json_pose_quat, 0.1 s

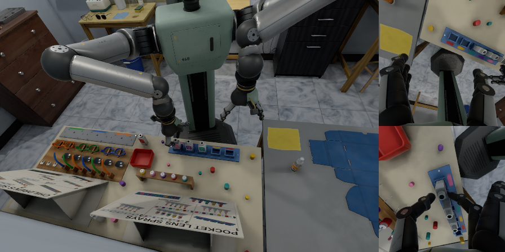R 390 -161 852, -3 1 -100, -85 53 3, 26, tips 0 -23 145, 23 99 133, 0 21 146, -23 99 132. L 416 121 981, 0 0 -100, 0 -100 0, 126, tips 0 76 145, 23 -74 147, 0 -74 147, -23 -74 147. Base. Camera 866 -66 1557, -61 -3 -79, 11 99 -12
{"right": {"position": [0.390, -0.161, 0.852], "rotation": [0.011, 0.486, -0.874, -0.010], "gripper": 0.026, "thumb": [0.000, -0.023, 0.145], "index": [0.023, 0.099, 0.133], "middle": [0.000, 0.021, 0.146], "ring": [-0.023, 0.099, 0.132]}, "left": {"position": [0.416, 0.121, 0.981], "rotation": [0.001, 1.000, 0.000, 0.000], "gripper": 0.126, "thumb": [0.000, 0.076, 0.145], "index": [0.023, -0.074, 0.147], "middle": [0.000, -0.074, 0.147], "ring": [-0.023, -0.074, 0.147]}, "base": [0.000, 0.000, 0.000]}

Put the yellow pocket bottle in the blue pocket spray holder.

{"right": {"position": [0.390, -0.161, 0.856], "index": [0.023, 0.101, 0.130], "ring": [-0.023, 0.102, 0.129]}, "left": {"position": [0.416, 0.121, 0.980]}}
